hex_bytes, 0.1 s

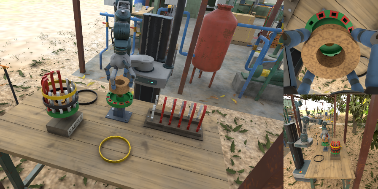R -70 475 813, -1 100 0, -93 -1 36, 106, tips 0 -63 157, 63 0 157, 0 62 158, -62 0 158. Base. Camera 714, 6 56 83, 99 -10 0

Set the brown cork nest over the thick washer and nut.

8008008008008008006E0800800800800800800800800800800800800800800800
